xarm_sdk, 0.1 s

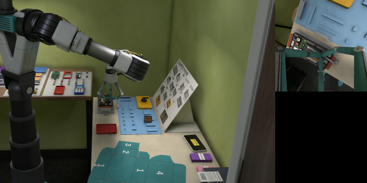R 483 -162 852, 19 14 -97, -79 -57 -24, 0, tips 0 -5 167, 7 4 168, -7 4 168. Base. Camera -912 -1261 1677, 77 50 -39, 56 -82 4
arm.set_servo_cartesian([482.6, -162.1, 852.4, -166.1, 0.2, -54.0])
arm.set_gripper_position(2)
arm.move_thumb(0.0, -4.7, 166.6)
arm.move_index(6.8, 3.7, 167.7)
arm.move_middle(-6.5, 3.6, 167.8)
base.move(0.0, 0.0, 0.0)

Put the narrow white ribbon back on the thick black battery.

arm.set_servo_cartesian([495.7, -132.3, 840.7, -166.1, 0.0, -50.4])
arm.set_gripper_position(0)
arm.move_thumb(0.0, -2.8, 166.3)
arm.move_index(3.0, 2.2, 165.8)
arm.move_middle(-2.9, 1.9, 165.9)
base.move(0.1, 0.0, 0.0)
